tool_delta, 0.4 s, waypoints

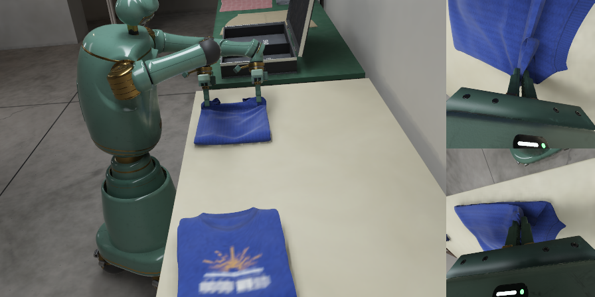R -144 812 1778, 1 91 -41, 1 41 91, 5. L 75 811 1772, 0 88 -47, 1 47 88, 6. Base. Camera 864, -5 50 86, 100 9 0

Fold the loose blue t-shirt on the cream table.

R501510506503499500495 L500510506503499500499 B500500500
